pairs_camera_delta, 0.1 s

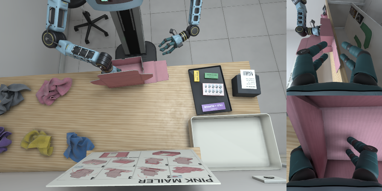R -193 -116 1066, 4 28 96, 99 -10 -1, 67, tips 19 -45 131, 19 39 131, -19 40 131, -19 -45 131. L 125 -298 1080, -85 51 11, 24 19 95, 34, tips 18 26 131, 19 -24 131, -19 -25 131, -19 24 131. Base. Camera 1793, -9 -27 -96

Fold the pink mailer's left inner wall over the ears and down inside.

R: position x=+2 y=+2 z=+10 rotation rx=+0.0 ry=-0.3 rz=-0.1 grip=+1 thumb thumb_x=+0 thumb_y=+1 thumb_z=+0 index index_x=+0 index_y=+3 index_z=+1 middle middle_x=+0 middle_y=+1 middle_z=+0 ring ring_x=+0 ring_y=+2 ring_z=+0 | L: position x=+3 y=+16 z=+42 rotation rx=+0.6 ry=-0.2 rz=+0.1 grip=+12 thumb thumb_x=+0 thumb_y=+6 thumb_z=+0 index index_x=+0 index_y=-6 index_z=+0 middle middle_x=+0 middle_y=-7 middle_z=+0 ring ring_x=+0 ring_y=+7 ring_z=+0 | base forward=+0 left=+0 turn_left=+0.0
